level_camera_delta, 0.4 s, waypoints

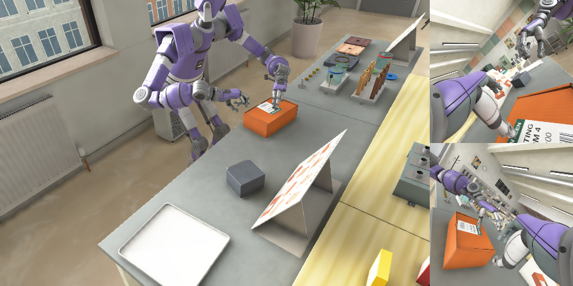R 98 748 1209, 50 87 7, 86 -50 13, 35, tips 15 22 124, 23 72 125, 6 72 125, -10 40 66. L 274 792 1273, -12 82 -56, 18 57 80, 89, tips 15 5 124, 23 -99 125, 7 -99 125, -10 -40 66. Base. Camera 925, -2 62 78, 100 3 0

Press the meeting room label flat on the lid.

R499499500500500500501t501500500i500499500m500500500r500500500 L499509501500500500501t499499500i500500500m500500500r500500499 B500500500
